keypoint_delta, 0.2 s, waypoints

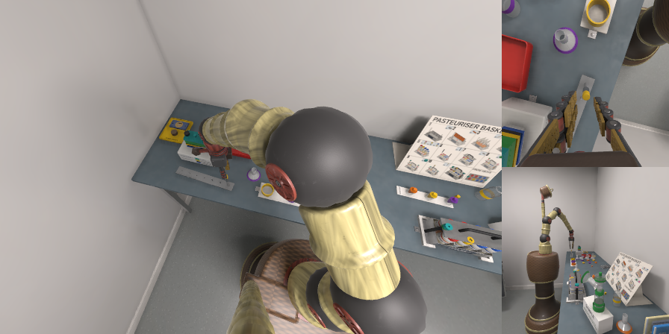R -114 723 364, 1 100 0, 6 0 -100, 30. Base. Camera 892, 0 88 47, 100 0 0

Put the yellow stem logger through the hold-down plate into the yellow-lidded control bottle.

R501500501499500499499500499 B500500500
